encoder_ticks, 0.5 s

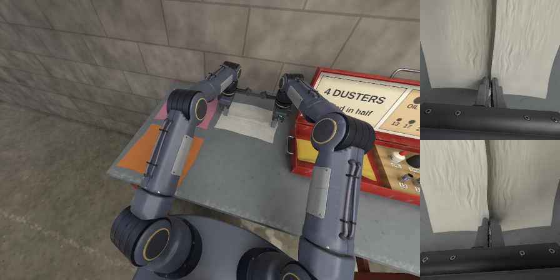R joints -12 63 -2 43 -18 79 -71, 652 -114 14, 0 0 -100, 100 -6 0, 3. L joints -13 66 -8 36 -13 81 -82, 667 124 14, 0 0 -100, -100 6 0, 4. Torso joints 384. Base. Camera 45 22 590, 59 18 -79, 29 -96 0
1910,2766,2024,2537,1838,2941,1238,3,1903,2803,1953,2459,1905,2971,1114,4,384,0,0,2048

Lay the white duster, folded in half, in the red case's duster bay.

1909,2754,2027,2530,1843,2960,1240,4,1899,2793,1954,2451,1905,2990,1113,5,384,0,0,2048
